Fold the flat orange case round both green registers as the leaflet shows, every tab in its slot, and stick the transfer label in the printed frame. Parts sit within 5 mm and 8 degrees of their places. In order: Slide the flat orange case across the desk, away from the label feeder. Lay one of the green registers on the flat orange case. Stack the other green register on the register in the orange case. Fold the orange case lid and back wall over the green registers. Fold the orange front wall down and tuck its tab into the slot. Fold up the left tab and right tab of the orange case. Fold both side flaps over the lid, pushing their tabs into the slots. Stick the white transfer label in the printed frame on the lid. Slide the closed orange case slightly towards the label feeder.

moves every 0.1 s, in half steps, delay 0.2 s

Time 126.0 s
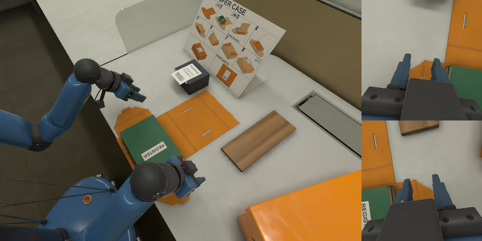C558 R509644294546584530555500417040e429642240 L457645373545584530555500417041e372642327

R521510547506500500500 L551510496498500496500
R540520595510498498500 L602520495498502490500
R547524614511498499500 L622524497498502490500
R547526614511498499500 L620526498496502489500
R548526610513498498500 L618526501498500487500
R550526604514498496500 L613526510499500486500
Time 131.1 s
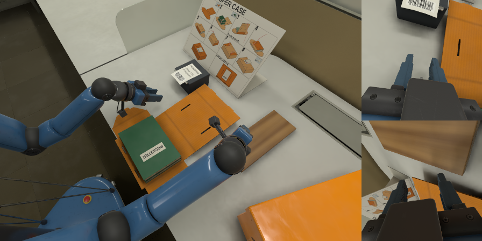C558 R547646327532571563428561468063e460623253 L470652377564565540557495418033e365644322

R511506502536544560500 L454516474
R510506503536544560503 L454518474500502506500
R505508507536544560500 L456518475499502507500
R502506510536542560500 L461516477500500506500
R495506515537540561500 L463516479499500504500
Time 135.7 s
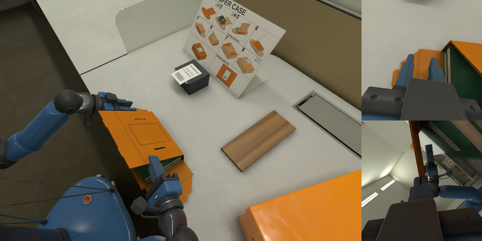C558 R474633300464515592453583469002e419645227 L448646359572561533541501409030e338646310

R485558490529500457500 L512466373519560472500
R488554492527500460500 L513484366517556475495
R493534496517500475500 L510496363515554476500
R498512499505500491500 L504502364515552476500
L500506365514548475500
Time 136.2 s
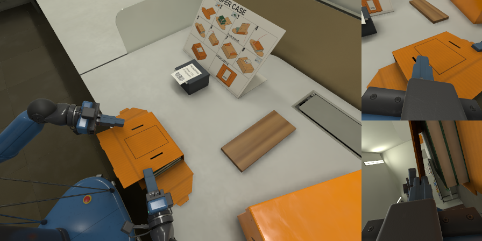C558 R469647297467503594490599494002e411646225 L449634327594535495489516402000e323643307

R502500501 L498508374511544478500
L497506421509528487500
L499504473
L501502496
hold
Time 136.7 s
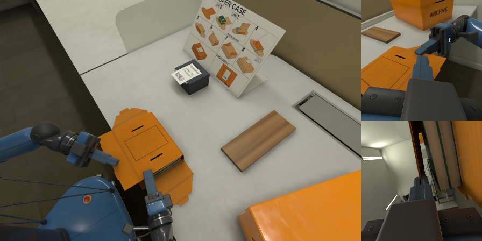C558 R469648297467503594491599494002e411646225 L449635298592521466461531413000e318642312

L501504498
L500524497
L498546493500498500500
R498500499 L496556489
L498554487
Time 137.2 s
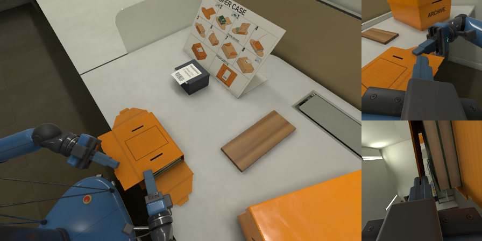C558 R469648297467503594491599494002e411646225 L449639298592521466460531413000e317641312

L508552494
R499496502 L519554503
R497494500 L528542514
R496496499 L530528520
R496500499501500498500 L524522518
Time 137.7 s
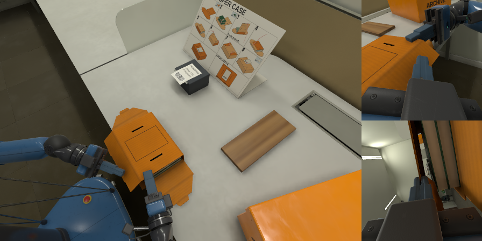C558 R469648297467503594492600494002e410646225 L451652296592520466461531413000e318642313

R496504499504500495500 L514522512
L506516508
hold
hold
R497498497
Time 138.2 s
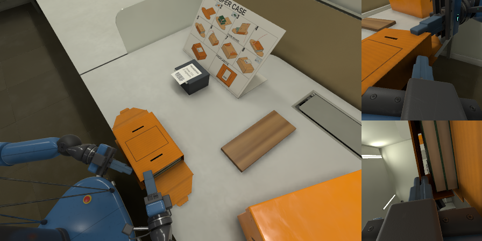C558 R469649297468502595494600496002e410646225 L455656299592521466461531413000e322643312

hold
L502502501
R497500497501498498500 L502504501
R497506497504498495500 L502510501
R497508497505498494500 L503512503
R497506497504498495500 L503510503
hold
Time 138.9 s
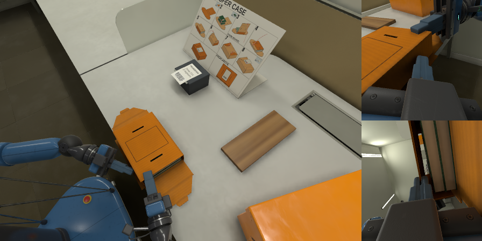C558 R469650297468501595498600498002e410646225 L455658299592521466461530413000e322643312

L500502500
R497500497500498500500
R497500497501498498500 L500502500
L498502499
hold
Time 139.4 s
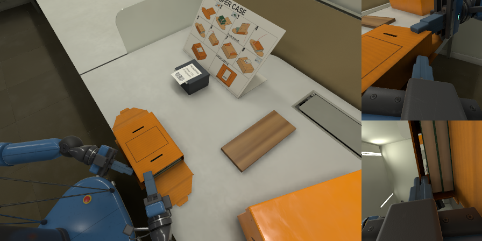C558 R469651297468500595499600499002e410646225 L455659299592521466461531413000e322643312

R497502497501498498500 L498500499
R498504499503498497500 L500500500
R498506499504498495500
hold
R497508497
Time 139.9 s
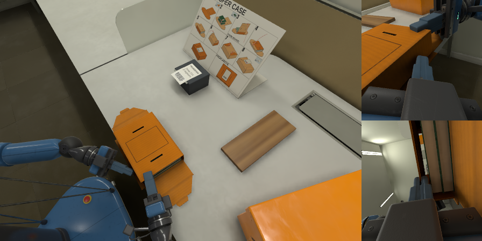C558 R469651297468499595499600500002e410646225 L455659299592521466461531413000e321643312

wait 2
R497504497500498497500
R497502497498498499500 L500500500
R497502497499498502500
R497500497
hold
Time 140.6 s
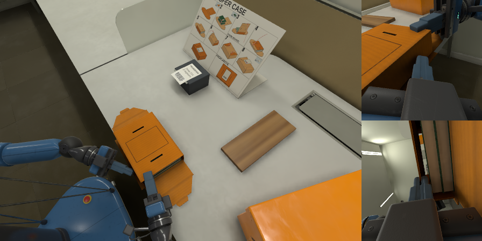C558 R469651297468500595499600500002e410646225 L455660299592521466461531413000e321643312

hold
R497500497501498498500
R497502497
R498504499503498497500
R498506499504498495500
R498506499
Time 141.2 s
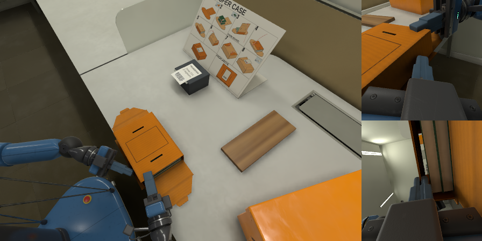C558 R469651297468500595499600500002e410646225 L454660299592521466461530413000e321643312

R498506499501498496500
hold
R498504499
L497496500498498499510
R500502500 L475486502496496505506
R500500500501498498512 L448480511492494512510
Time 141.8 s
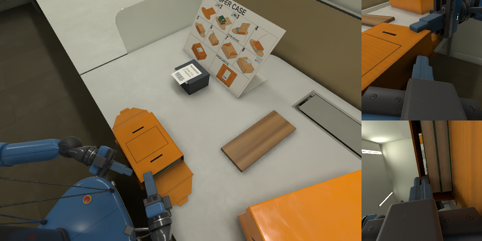C558 R469651297468499595501600501002e410646225 L454660299592521466461530413000e321642312

L432488542488484524500
L427496572484472531511
L430502587485460532500
L436508593487450534513
R500506500498500499500 L446510593488444532500
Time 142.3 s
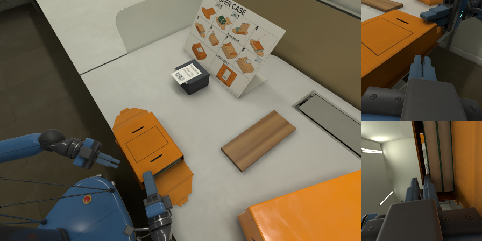C558 R469650297467499594501600502012e410646225 L438657310591536478472514405018e306636304

L459510594490442531504
L483508596488440529500
L507508599488438526500
L532508601489436522500
L547508593492438519500
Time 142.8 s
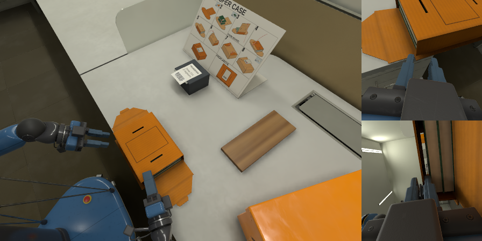C558 R469650297467499594502600502013e410646225 L428659336577561518522501402030e310638303

R500502500 L536518560494458513500
R500498500 L518528526498482506500
R500498500 L506520508500494503500
hold
hold
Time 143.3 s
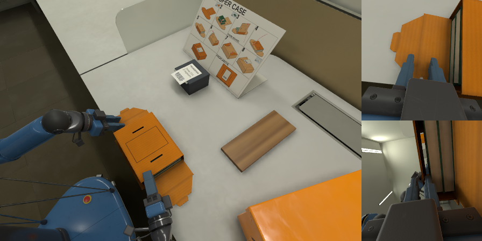C558 R469650297467499594502600502014e410646225 L435662352559570540556500417030e327644309

hold
L500512500
hold
R502500501
hold
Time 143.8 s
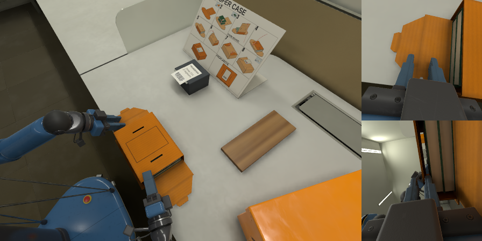C558 R469650297467499594502600501014e410646225 L435662352559570541557500418030e327644309

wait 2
R503500500
R504500495
R509500489
R514500481
R519500474
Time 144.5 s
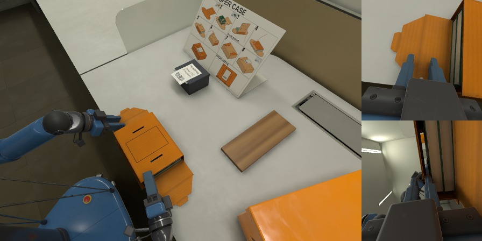C558 R469650296467499594502600501014e411646225 L435662352559570541557500418030e327644309

R525500471497500497503
R535506472485506484500
R544514477472514468507 L502510501
R546518487458520453500 L500496506
R545520494449524443512 L501482514497500500500
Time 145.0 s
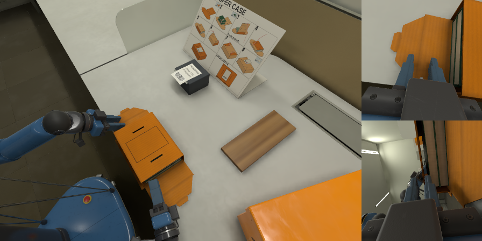C558 R476651289469506595507600496014e414646225 L435662352559570541557500418030e327644309

R548518494446526440500 L503476527494500498500
R549516486446526440510 L503480537493500496500
R548512481447526439500 L504486548494500495500
R548510475447524439500 L504492554492500493500
R547506470444524439500 L501496557491500495500
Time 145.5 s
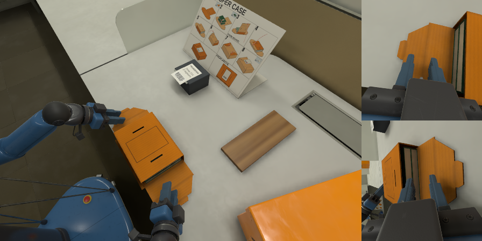C558 R490656285512559580550566444029e408646225 L436658359560571538557495418030e333645308

R543502468449522443500 L502496552491500495500
R525500480470514464500 L501496533
R508500491490504487500
R500502497
hold
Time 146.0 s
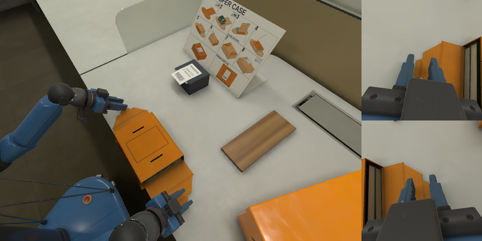C558 R500657279553570548556513418029e401646222 L436657371563570533556488418030e339646309

hold
hold
R499518502 L503518500
R496534502500502500500 L504534498500502500500
R497528503503502503500 L504528498497502497500
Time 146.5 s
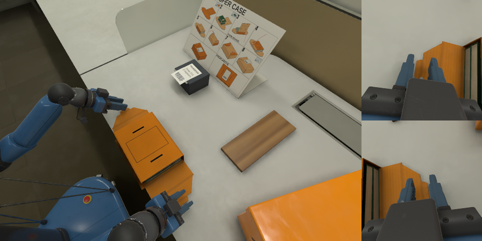C558 R500657279554570548556512418029e400646222 L437657371563570533556488418030e339646309

R496516505505500504500 L504516495494500495500
R492506509503500503500 L505508491
R490504512 L507504485
R492504512497500500500 L509504487502500504500
R495504509493500496500 L507504492508500507500
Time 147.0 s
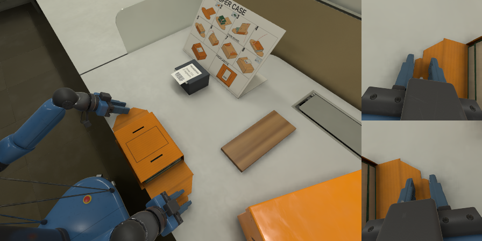C558 R499662280553570548555515418030e398646221 L438662369565569531556485418030e337646308

R495502509485498490500 L507502492515502510500
R494500510479498487500 L507498492519502514500
R494496510476498485500 L508496491523502517500
R495496509479498487500 L507496492519502514500
R501494498506498505500 L497494503493502496500
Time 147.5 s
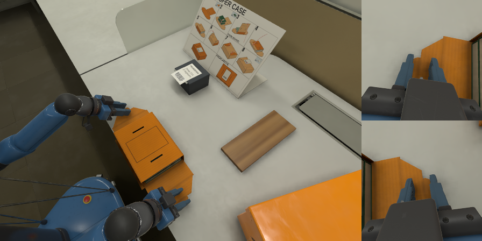C558 R498662281560571537555497417031e398646220 L439662369557571542557503418031e337646309

R512492484531500522500 L487490518469500478500
R510490485527500518500 L490492515473500482500
L496496505
R500500500 L500498500498500499500
hold
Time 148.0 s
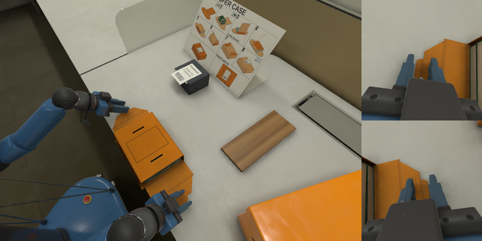C558 R500660279555571545556509417029e399646221 L437660371562571535556491418030e338646309

hold
hold
hold
R500500497
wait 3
R500504500509500505500 L499506502492500493500
R500508500516500509500 L499510502485500490500
